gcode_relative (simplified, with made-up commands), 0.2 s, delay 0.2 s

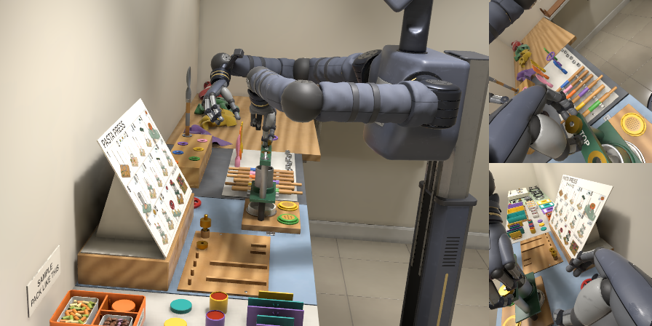R 502 -243 1058, -42 53 -73, 78 62 0, 62, tips 14 8 124, 24 85 125, 6 85 125, -10 40 66, -22 39 60. L 399 -134 1018, 1 1 -100, 32 95 1, 31, tips 15 -24 124, 24 -70 125, 6 -70 125, -10 -40 66, -21 -39 59. Base. Camera 717 1595 1521, -14 -94 -31, -99 13 6

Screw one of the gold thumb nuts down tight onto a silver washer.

T2 G91 G1 X-1.1 Y0.3 Z0.1 A0.1 B-0.3 C14.8 S32.5
T2 M100 (little) -0.7 0.1 1.2
